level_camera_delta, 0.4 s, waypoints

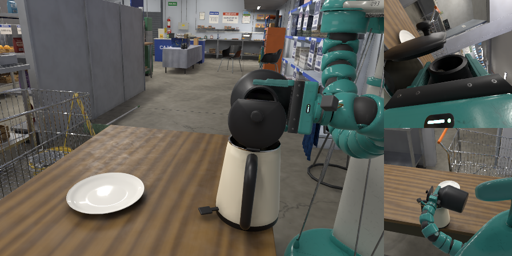R 148 148 601, -97 -1 25, 4 -99 14, 80. Camera 431, 1 33 94, 100 -3 0

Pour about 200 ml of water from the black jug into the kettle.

R499502497504500499490
